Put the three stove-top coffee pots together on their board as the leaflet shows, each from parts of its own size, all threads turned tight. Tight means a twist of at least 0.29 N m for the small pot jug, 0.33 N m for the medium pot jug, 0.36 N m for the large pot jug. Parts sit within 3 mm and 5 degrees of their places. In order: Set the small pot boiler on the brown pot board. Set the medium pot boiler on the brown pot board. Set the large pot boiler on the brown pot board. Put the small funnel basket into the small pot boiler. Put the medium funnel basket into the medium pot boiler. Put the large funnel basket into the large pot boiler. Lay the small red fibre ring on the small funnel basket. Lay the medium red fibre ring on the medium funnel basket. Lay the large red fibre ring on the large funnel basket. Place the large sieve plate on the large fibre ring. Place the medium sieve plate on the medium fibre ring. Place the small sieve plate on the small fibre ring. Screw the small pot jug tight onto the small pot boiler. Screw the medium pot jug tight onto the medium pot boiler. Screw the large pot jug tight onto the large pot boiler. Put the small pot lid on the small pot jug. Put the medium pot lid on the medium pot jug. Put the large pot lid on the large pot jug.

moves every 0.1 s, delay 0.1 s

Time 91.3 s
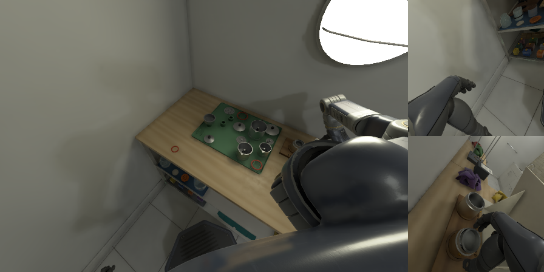C554 R645648340500600500564500423068t515505624i524588625m506588625r490540566l479539560e610566292 L404716217500600500550500413096t515512623i521394624m504394625r487393622l472396602e436601157

R497495499500489500500e504491493
R496497499500486500500e504488492
R496499500500484500500e504490489
R497499500500483500500
R496500499500484500500
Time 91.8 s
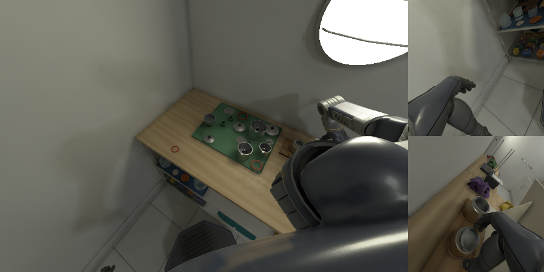C554 R643647340500600500581500441068t515505624i524588625m506588625r490540566l479539560e612562288 L404716217500600500550500413096t515512623i521394624m504394625r487393622l472396602e436600157

R496499499500485500500
R497499500500487500500
R498499500500490500500
R498502500500494500500
R500504499
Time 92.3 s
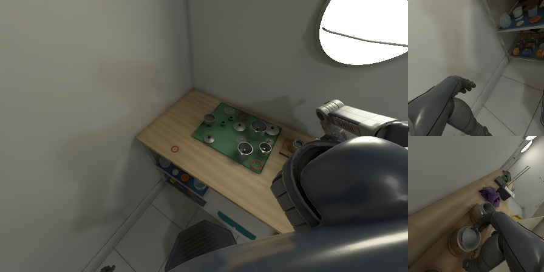C554 R642647340500600500593500462068t515505624i524588625m506588625r490540566l479539560e614559282 L404716217500600500550500413096t515512623i521394624m504394625r487393622l472396602e436600157

R501504499
R501502499
R501501499
R502500498
R502499498
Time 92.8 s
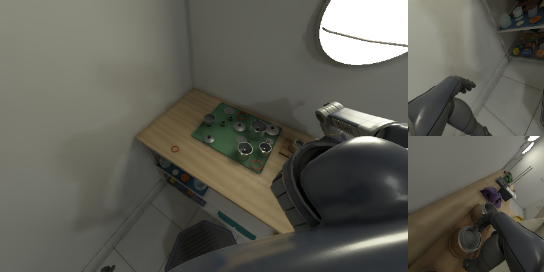C554 R643649340500600499593500463068t515505624i524588625m506588625r490540566l479539560e614560282 L404716217500600500550500413096t515512623i521394624m504394625r487393622l472396602e436600157

R502499498
R501499499
hold
hold
R493492503501498500500t500493500i500508500m500508500
R484485506501497500500
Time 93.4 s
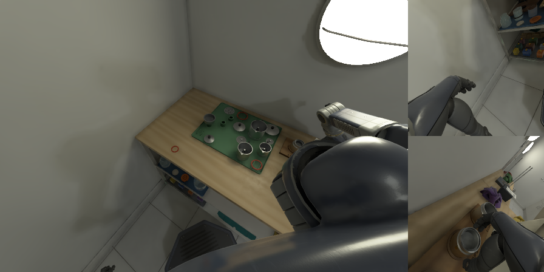C554 R644649340500600500593500463068t515505624i524588625m506588625r490540566l479539560e614560281 L404716217500600500550500413096t515512623i521394624m504394625r487393622l472396602e436600157

R470485512500494500500e498488507
R457490519500490500500e495488516
R452494521500489500500
R451495521499489500500
R451495522500489500500
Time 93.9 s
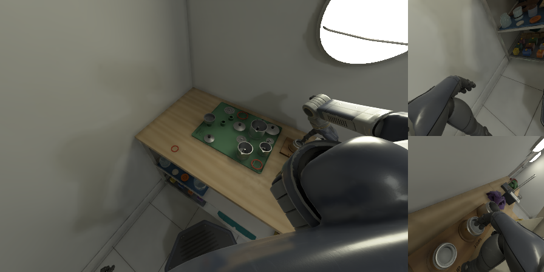C554 R626642348500600500597500476082t515498624i524596625m507596625r490540566l479539560e612554286 L404715217500600500550500413096t515512623i521394624m504394625r487393622l472396602e436600157

R451498521500489500500
R451499521500489500500e488500527
R451499521500489500500e486499528
R451500521500490500500e483503530
R451500521500490501500
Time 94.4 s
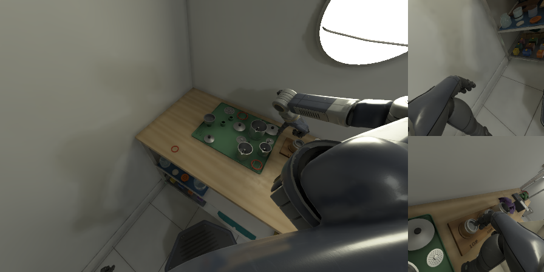C554 R599641360500600500600500497083t515498624i524596625m507596625r490540566l479539560e606555300 L404716217500600500550500413096t515512623i521394624m504394625r487393622l472396602e436600157

R452499521500489501500
R452500521500489500500
R452501521500489500500e475505529
R452501521500489500500e474503527
R452501521501489500500e470503526
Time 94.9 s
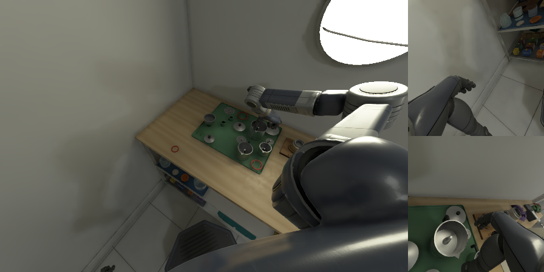C554 R572642372500600499598500518083t515498624i524596625m507596625r490540566l479539560e595559316 L405716217500600500550500414096t515512623i521394624m504394625r487393622l472396602e436601157

R451501520501489500500
R452501520500489500500
R452502520500489501500
R452502521501489501500e466505518
R452502521501489500500e461504518
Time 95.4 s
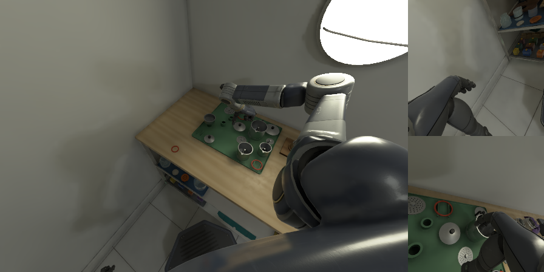C554 R548643382501600499593500536083t515498624i524596625m507596625r490540566l479539560e577562329 L405716217500600500550500413096t515512623i521394624m504394625r487393622l472396602e436600157

R452503521500489500500e462506514
R453503520500489500500e461508512
R457504518501490500500e463507509
R462505516501491501500e467507506
R471505512501493501500
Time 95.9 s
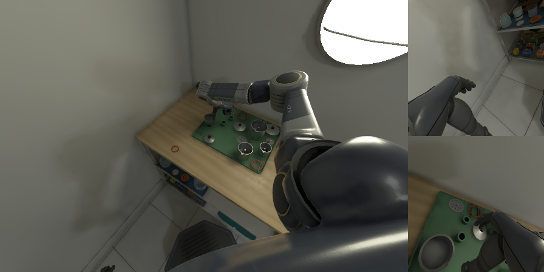C554 R520645395501600499583500556083t515498624i524596625m507596625r490540566l479539560e556566336 L405716217500600500550500413096t515512623i521394624m504394625r487393622l472396602e437600157

R481505508501496500500
R491503504500498500500
R498500501
hold
hold
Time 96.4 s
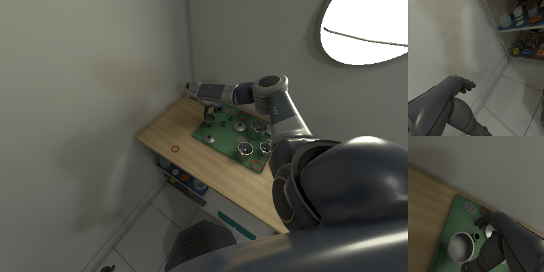C554 R510648399500600499578500562083t515498624i524596625m507596625r490540566l479539560e547568337 L405716217500600500550500413096t515512623i521394624m504394625r487393622l472396602e437600157

hold
hold
R502500499
hold
hold
hold
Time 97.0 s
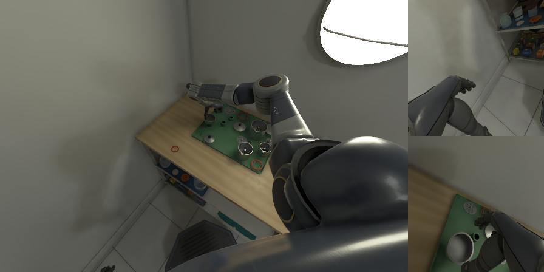C554 R511648399500600500579500562083t515498624i524596625m507596625r490540566l479539560e547568337 L405716217500600500550500413096t515512623i521394624m504394625r487393622l472396602e436600157

R493506500
R488512501501500500500
R491515501
R497515500
R500512499
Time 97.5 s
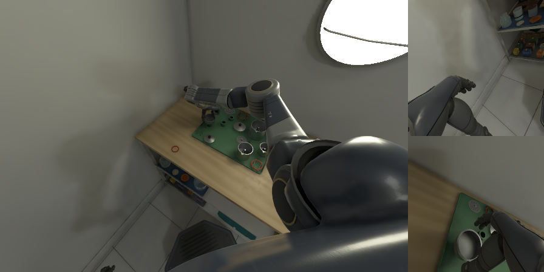C554 R507653400500600500579500562083t515498624i524596625m507596625r490540566l479539560e543572337 L405716217500600500550500413096t515512623i521394624m504394625r487393622l472396602e437600157

R501508499
R501504499
hold
hold
hold
Rt500508500i500491500m500492500
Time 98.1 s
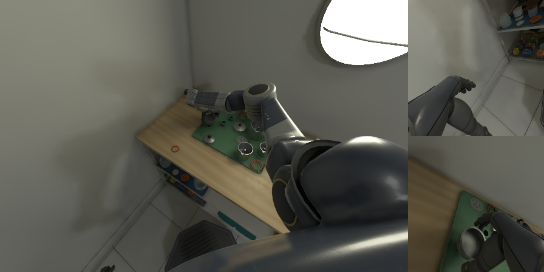C554 R507656400500600500579500562083t515498624i524596625m507596625r490540566l479539560e542575336 L405716217500600500550500413096t515512623i521394624m504394625r487393622l472396602e437600157

Rt500512500i500487500m500488500
Rt500512500i500488500m500488500
Ri500499500
Rt501503500i499499500m500501500l500500499
Rt501505500i499497500m500501499r500500497l500500497
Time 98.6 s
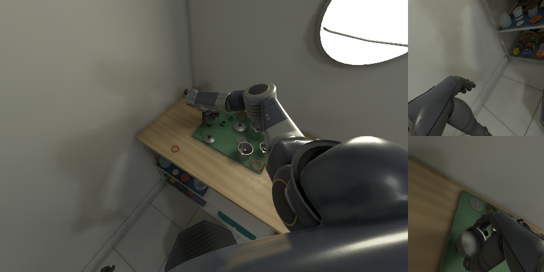C554 R507656400500600500579500562063t515508624i524586625m506584626r490540566l479539560e542575336 L405716217500600500550500413096t515512623i521394624m504394625r487393622l472396602e436600157

Rl501500497
Rt500506500i500493500m500496500
Rt500506500m500496500r500500497l501501498
Rt500507500l500500498
Rr500500497l500500498
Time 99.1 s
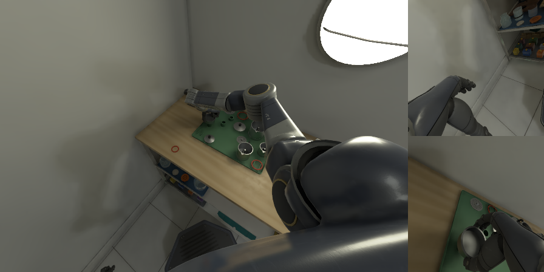C554 R507656400500600500579500562061t515509624i524584625m506584625r491540562l479540556e542575336 L405716217500600500550500413096t515512623i521394624m504394625r487393622l472396602e437600157

R501493499r500500497l500500498
R501482499
R504470498500501500500e509481503
R511461495500502500500r499501499l500501499e516473503
R523462490500505500500
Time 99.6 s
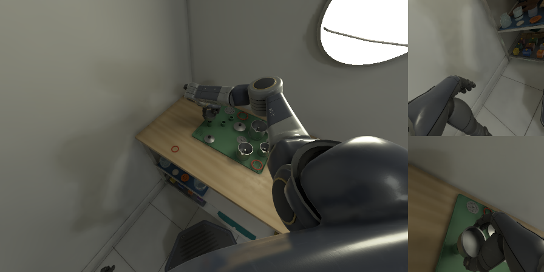C554 R508647399500600500579499561060t515509624i524584625m506584625r491540559l479540553e544570337 L405716217500600500550500413096t515512623i521394624m504394625r487393622l472396602e437600157

R536472483499508500500
R544482479499510500500r500502499l500501499
R547486479499511500500e540488491
R548489478499512500500e539488487
R548491478499512500500e536489486
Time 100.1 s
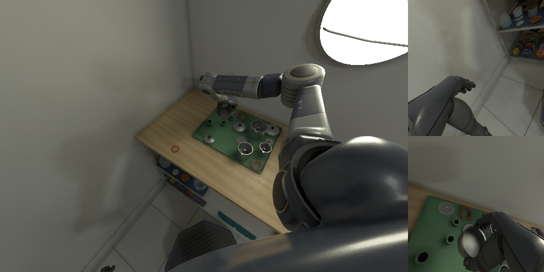C554 R529635390500600500588500547060t515509624i524584625m506584625r490542557l478541552e564560334 L405716217500600500550500413096t515512623i521394624m504394625r487393622l472396602e436600157

R547492478499511500500
R548493478499511500500
R548493478499512500500
R548494478499512499500e531493478
R548495478499511499500e528491477
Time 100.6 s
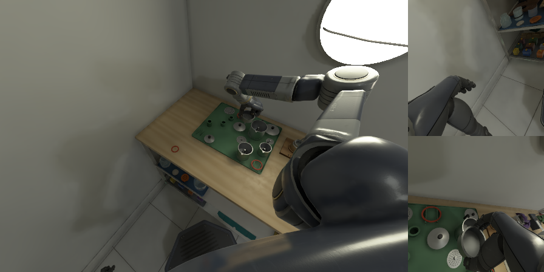C554 R556631378500600499597500526060t515509624i524584625m506584625r490542557l478541552e584556324 L405716217500600500550500413096t515512623i521394624m504394625r487393622l472396602e436600157

R547495478500511500500e528491474
R547495478500511500500e527492472
R548495477499511500500
R548496477499512500500
R548496478499512500500
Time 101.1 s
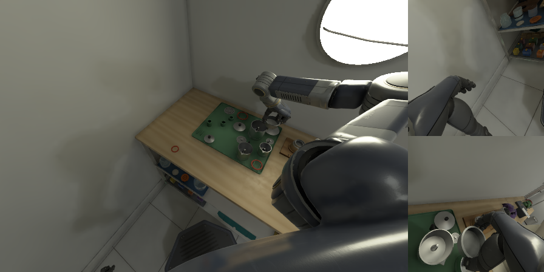C554 R582629366500600498600500505060t515509624i524584625m506584625r490542557l478541552e599551310 L405716217500600500550500413096t515512623i521394624m504394625r487393622l472396602e436600157

R547496478499511499500e517493472
R547496478500511499500e515493472
R548497477500511500500e513495473
R548497477499511500500e511495474
R548497478499512500500
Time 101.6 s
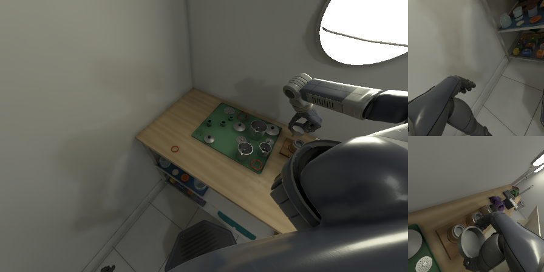C554 R609627354499600497599500483060t515509624i524584625m506584625r490542557l478541552e609549294 L404716217500600500550500413096t515512623i521394624m504394625r487393622l472396602e436600157

R548497478500512500500
R547497478500511499500
R547497478499511499500e505500482
R547498478499511500500e503498486
R547498478500511500500
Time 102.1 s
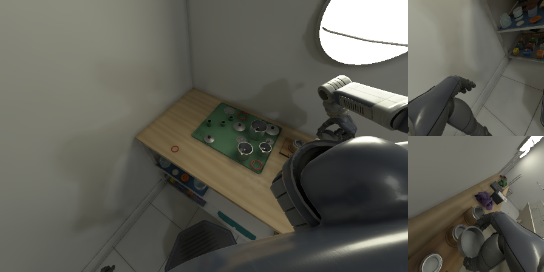C554 R635626343498600496593500462060t515509624i524584625m506584625r490542557l478541552e613549282 L404716217500600500550500413096t515512623i521394624m504394625r487393622l472396602e436600157

R547498478500512500500
R547498478500512500500
R547498478500511499500
R547498478499511499500e500507503
R545498479499511500500e498507507
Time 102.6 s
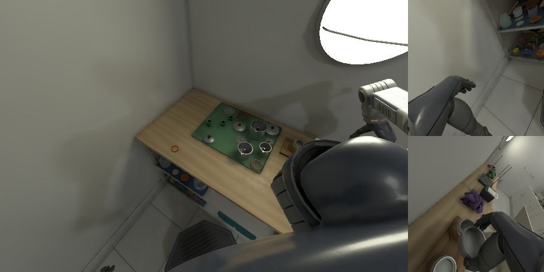C554 R662625331497600496582500443060t515509624i524584625m506584625r490542557l478541552e614552277 L404716217500600500550500413096t515512623i521394624m504394625r487393622l472396602e436600157

R541498481500510500500e498509512
R533499484500508499500
R525499489500506499500
R515499493500504499500
hold
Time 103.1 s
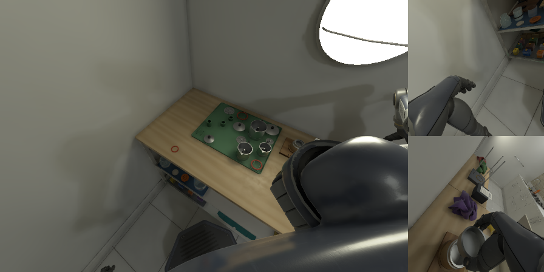C554 R681626322496600496572501431060t515509624i524584625m506584625r490542557l478541552e613557284 L404716217500600500550500413096t515512623i521394624m504394625r487393622l472396602e436600157

hold
hold
hold
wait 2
R498499499
R497499499
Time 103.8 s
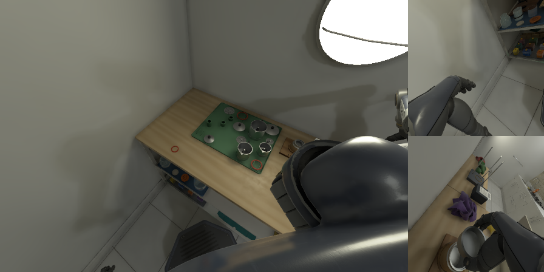C554 R682626322496600496572500430060t515509624i524584625m506584625r490542557l478541552e613558285 L404716217500600500550500413096t515512623i521394624m504394625r487393622l472396602e436600157

hold
hold
hold
R493505496
R487511491
R485515489
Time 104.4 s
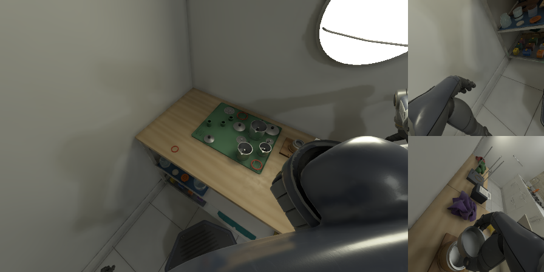C554 R680627321496600496572500430060t515509624i524584625m506584625r490542557l478541552e613558282 L404716217500600500550500413096t515512623i521394624m504394625r487393622l472396602e436600157

R486518491
R492521495500500501500
R497521498
R499519500
R499517500e499508506
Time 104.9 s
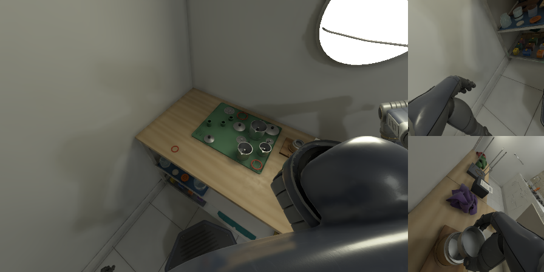C554 R675637318496600496572500430060t515509624i524584625m506584625r490542557l478541552e615561277 L404716217500600500550500413096t515512623i521394624m504394625r487393622l472396602e436600157

R499515499
R499512499
R499510499
R499508500
R499506500
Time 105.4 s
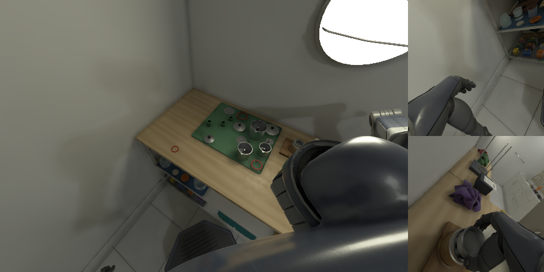C554 R675646317496600496572500430060t515509624i524584625m506584625r490542557l478541552e614566279 L404716217500600500550500413096t515512623i521394624m504394625r487393622l472396602e436601157

R499504500
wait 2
R499499499
hold
Rt501505500i499497500
R500499499t500502500i500499500m500499500
Rt500499500i500501500m500501500
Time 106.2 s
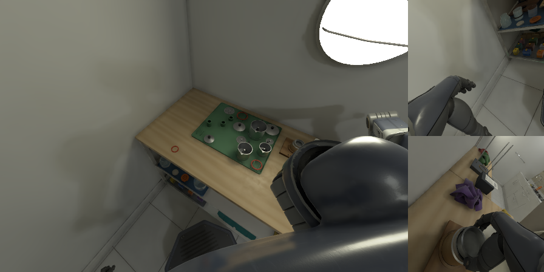C554 R675648317496600496572500430060t515509624i524584625m506584625r490542557l478541552e614568280 L404716217500600500550500413096t515512623i521394624m504394625r487393622l472396602e436601157

Rt500498500i500502500m500502500
Rt500497500i500503500m500504500
Rt500496500i500504500m500505500
Rt500492500i500508500m500509500r500499504l500500502
Rt500493500l501498505
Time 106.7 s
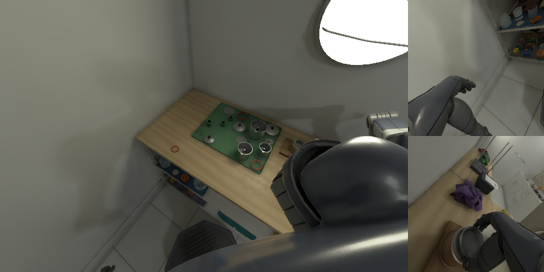C554 R675648317496600496572500430068t515505624i524588625m507587625r490542557l478541552e614568280 L404716217500600500550500413096t515512623i521394624m504394625r487393622l472396602e436601157

Rt500496500r500499503
Rr500500502l500500503
Rr500500502l500500502
Rl500499502
Rr500500502l501499503
Rr500500502l500500501
Rl500500501
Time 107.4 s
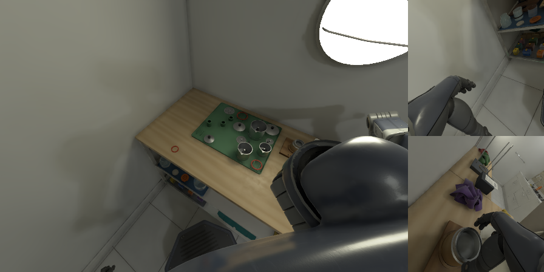C554 R675648317496600496572500430080t515499624i524594625m507594625r490541564l479539559e614568280 L404716217500600500550500413096t515512623i521394624m504394625r487393622l472396602e436601157

R499497499r500500502
R499489499500498500500r500499501
R499480499500497500500r500499501
R499479500500495500500
R499483500500494500500
R499490500500496500500
